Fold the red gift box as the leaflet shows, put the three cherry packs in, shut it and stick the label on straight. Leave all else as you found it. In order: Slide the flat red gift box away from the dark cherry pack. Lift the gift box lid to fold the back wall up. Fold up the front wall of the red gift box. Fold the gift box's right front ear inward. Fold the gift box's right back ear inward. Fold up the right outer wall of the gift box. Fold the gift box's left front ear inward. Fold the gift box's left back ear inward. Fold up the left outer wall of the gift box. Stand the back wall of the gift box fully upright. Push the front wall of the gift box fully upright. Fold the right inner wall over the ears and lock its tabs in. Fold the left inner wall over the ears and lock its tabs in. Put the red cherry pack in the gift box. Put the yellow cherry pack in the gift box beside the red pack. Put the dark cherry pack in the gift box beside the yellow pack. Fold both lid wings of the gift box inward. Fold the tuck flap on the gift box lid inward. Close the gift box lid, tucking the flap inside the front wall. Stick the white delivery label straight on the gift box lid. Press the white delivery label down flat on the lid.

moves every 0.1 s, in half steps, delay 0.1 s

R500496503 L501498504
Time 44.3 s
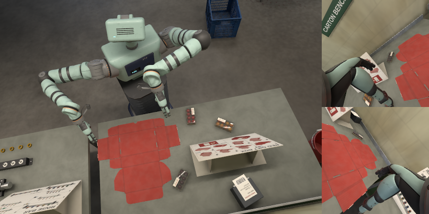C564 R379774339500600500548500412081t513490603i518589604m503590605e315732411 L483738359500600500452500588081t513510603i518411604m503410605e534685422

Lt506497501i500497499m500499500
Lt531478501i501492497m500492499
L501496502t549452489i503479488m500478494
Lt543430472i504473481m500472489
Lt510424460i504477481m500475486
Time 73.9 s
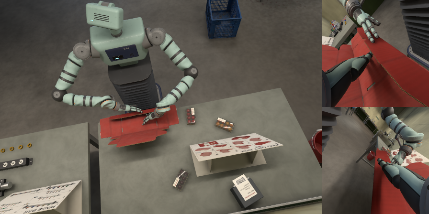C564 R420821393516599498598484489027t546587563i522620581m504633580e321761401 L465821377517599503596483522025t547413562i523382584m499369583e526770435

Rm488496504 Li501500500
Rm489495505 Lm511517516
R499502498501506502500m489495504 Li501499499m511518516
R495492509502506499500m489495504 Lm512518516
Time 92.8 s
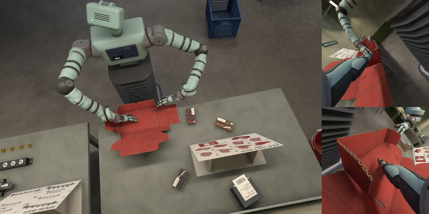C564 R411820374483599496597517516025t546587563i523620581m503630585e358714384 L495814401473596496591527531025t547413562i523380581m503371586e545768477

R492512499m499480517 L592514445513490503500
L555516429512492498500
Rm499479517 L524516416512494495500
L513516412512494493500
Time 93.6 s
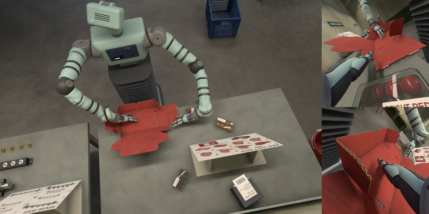C564 R412821373484599496597517517025t546587563i523620581m504630585e358714384 L512823367475596512588517545025t547413562i523380581m503371586e531769441

Rm498478518 L481510458507496496500
L458508477501502502500
Rm498477518 L445504493496508508500
L465496511492516512500
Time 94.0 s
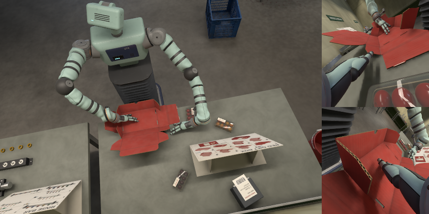C564 R411821373484599496597517517025t546587563i523620581m504629585e358714384 L504825363472595513588520542025t547413562i523380581m503371586e524770433

Rm498477519 L489482527486524511500
L487462541482524507500
L473450548482520500500
L449454545482512497500
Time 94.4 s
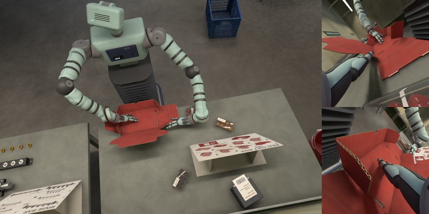C564 R412820373484599496597517517025t546587563i523620581m504629585e357714384 L500817371472596505593526524025t547413562i522380582m503371586e531771442

Rm498476519 L431466536483502496500
L428478520485492494500
L433488506488486495500e508510525
L443496497493482495500m501499498
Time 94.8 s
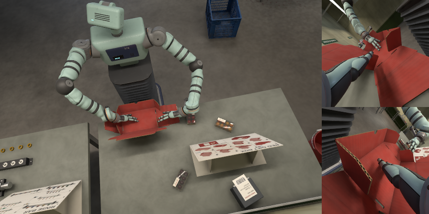C564 R411820373484599496597517517025t546587563i523620581m504629585e357714384 L486814375477597493593524529024t547413562i523380581m503372587e535773451

L457500494499482496500
L469500494500486497500m501499498
L489500496m501499499
L522496505500502503500m501500500
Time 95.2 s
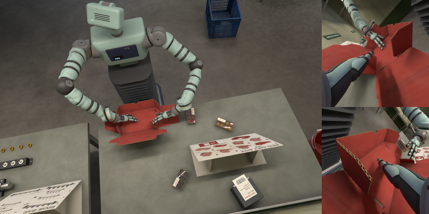C564 R411820373484599496597517517025t546587563i523620581m504629585e357714384 L481814374479597491590523536025t547413562i523380581m504371585e535774452

L553492524498506507500
L572498578496498508500
Rm498475519 L572506625496488508500m499500500
L540514628498484507500
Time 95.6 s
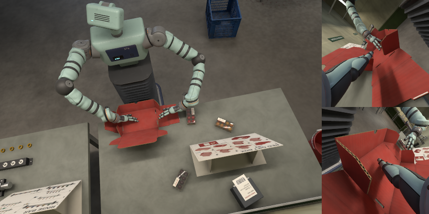C564 R412820373484599496597516517025t546587563i523620581m504629586e357714384 L496815393473595487587530539025t547413562i523379581m504371585e542772471

L507522606498482507500
L492526592498482507500
L493526589498482507500
Rm499476518 L493526589498482507500
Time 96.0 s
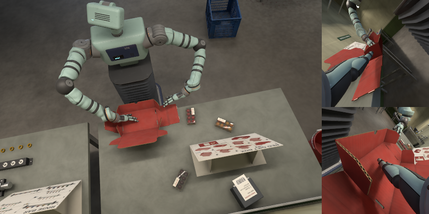C564 R412820373484599496597516517025t546587563i523620581m503629586e357714384 L496820411471594482580534549025t547413562i523379581m504371585e542771497

L492534584496484508500
L488566564494484508500
L483590540494484508500
Rm499477518 L484572508495490507500
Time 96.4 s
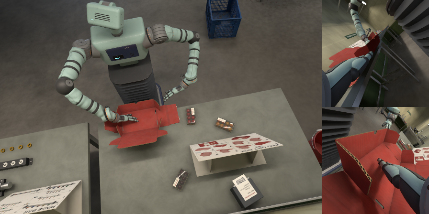C564 R412820373484599496597516517025t546587563i523620581m503628586e357714384 L493836425467590473570543557025t547413562i523379581m504371585e530779515

L487542477
L492516440500500500500
L494500420
Rm499477518 L495494447
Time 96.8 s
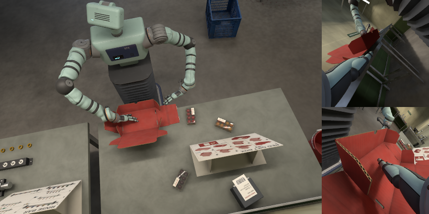C564 R412820373484599496597516517025t546587563i523620581m504629586e357714384 L492839412466590472569544557025t547413562i523379581m504371585e528787505

L497494484500500500500
hold
hold
hold
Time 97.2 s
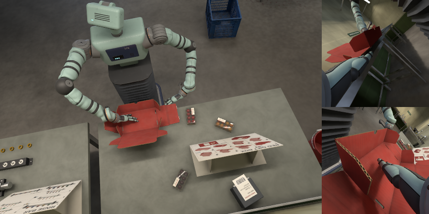C564 R411820373484599496597516517025t546587563i523620581m503629586e357714384 L492839412466590472569544557025t547413562i523379581m504372585e528787504

Lm500500501
L496498498
Lm500500501
hold
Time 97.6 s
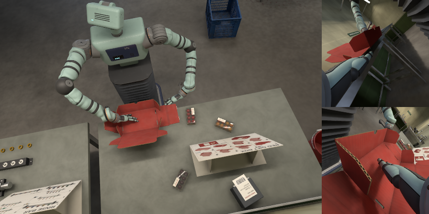C564 R411820373484599496597516517025t546587563i523620581m504629586e357714384 L492839412466590472569544557025t547413562i523379581m504371586e528787503

L499498498m500500499
hold
hold
L497488500
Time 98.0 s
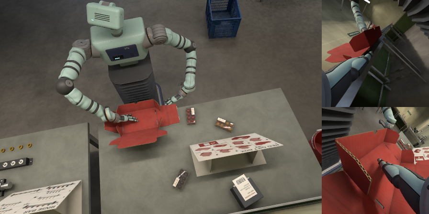C564 R411820373484599496597516517025t546587563i523620581m504629586e357714384 L492839411466590472569544557024t547413562i523379581m504373588e528787503

L497474500502500499500m500501500
L497462500503500495500
L498454501505500493500m500497496
L494448499511502491500
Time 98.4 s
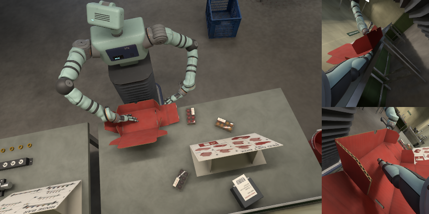C564 R411820373484599496597516517025t546587563i523620581m504629586e357714384 L492831412470592475571539559022t547413562i523381583m504375591e533782503

L491440495518506490500
L481438487523510497500i499498498
L472444484525514502500
L465452482525514502500i498497497
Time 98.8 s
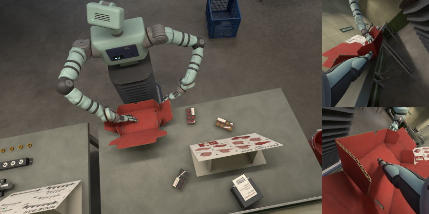C564 R411820373484599496597516517025t546587563i523620581m503629586e357714384 L488821410472596492576528558022t547413562i522383586m504374589e543771492

Rm499478517 L459462482525514502500i499495494m500501500
L458472483524512504500i500494493m500497496
Rm500478517 L458484483521510503500i501495493m500496495
L462494485515508503500
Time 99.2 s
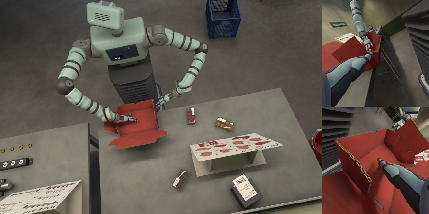C564 R411820373484599496597516516024t546587563i523620581m503627587e357714384 L479815407470595513581518555023t547413562i522378579m503376592e545768477

L466500487513508503500i501501500m500494492
Rm501481515 L474502490511506501500i501501501m500493491
L484502493m501492490
Rm502482514 L489502496503502500500i500501500m501493490
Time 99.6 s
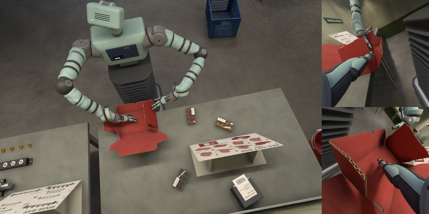C564 R411820373485599496597516516023t546587563i523620581m502626588e356714384 L476815406469593519583516554022t547413562i522381583m503375590e543770471

Rm502483514 Li500501500m501493490
L507496505496498498500m501494490
Rm502484513 L529492513489494496500i500497496m501494490
L542498520481490495500m500499495
